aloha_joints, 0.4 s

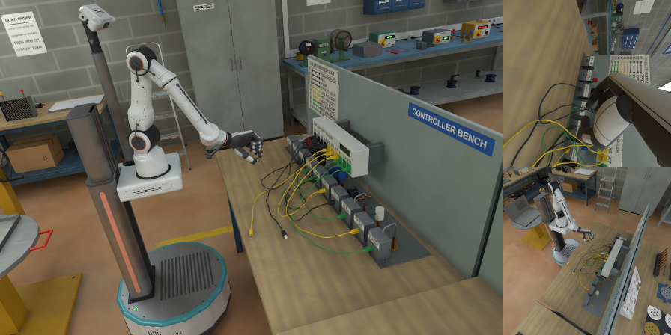R joints 24 7 143 -46 -45 -21, 578 -108 157, 65 -39 -66, 52 85 1, 11, tips 24 44 155, 25 90 157, 9 62 106, -14 57 93, -30 55 85. Torso joints 546. Base. Camera 284 -1569 912, 14 87 -47, 97 -22 -11
[0.419, 0.130, 2.495, -0.807, -0.779, -0.367, 0.08, 0.024, 0.044, 0.155, 0.025, 0.090, 0.157, 0.009, 0.062, 0.106, -0.014, 0.057, 0.093, -0.030, 0.055, 0.085, 0.546, 0.000, 0.000, 0.000]

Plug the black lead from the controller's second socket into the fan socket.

[0.524, 0.191, 2.425, -0.658, -0.665, -0.451, 0.08, 0.024, 0.044, 0.155, 0.025, 0.089, 0.157, 0.008, 0.062, 0.105, -0.014, 0.058, 0.093, -0.030, 0.056, 0.085, 0.546, 0.000, 0.000, 0.000]
